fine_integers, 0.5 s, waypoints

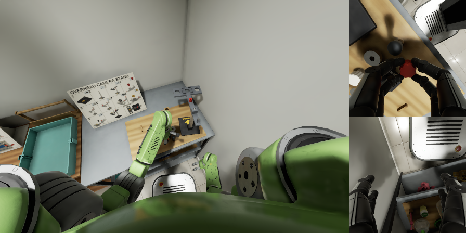R 216 -249 648, 0 0 -100, 0 100 0, 126, tips 18 -74 147, 18 74 147, -18 74 147, -18 -74 147. L 382 12 934, 0 0 -100, -87 50 0, 11, tips 19 14 146, 18 -14 145, -18 -15 145, -18 15 146. Base. Head -7 59. Camera 98 -9 1666, 52 -7 -85, -13 -99 0
21602,-24899,64754,-3,-31400,-14,12610,1843,-7387,14666,1842,7373,14670,-1842,7374,14669,-1842,-7371,14671,38237,1207,93385,-15688,27213,-75,1127,1879,1369,14556,1842,-1358,14527,-1842,-1472,14543,-1842,1546,14579,0,0,0,-1274,10240

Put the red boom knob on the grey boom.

21632,-24917,64741,-4,-31390,-30,12610,1843,-7381,14669,1842,7362,14675,-1842,7362,14674,-1842,-7362,14675,45915,-5448,110963,-20555,23776,-13,0,1855,634,14270,1842,-194,14062,-1842,-217,14048,-1842,210,14064,12,-14,-2,-1277,10240
